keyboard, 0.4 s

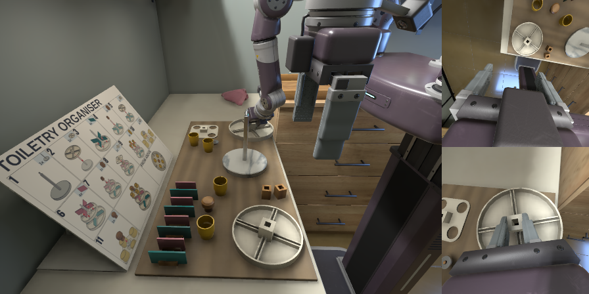R 121 402 843, -20 71 68, 96 0 28, 30. L 124 138 267, 0 100 0, 4 0 100, 94. Base. Camera 449, -1 52 85, 100 2 0

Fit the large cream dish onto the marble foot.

R> a5 r55 s18 q7 x28
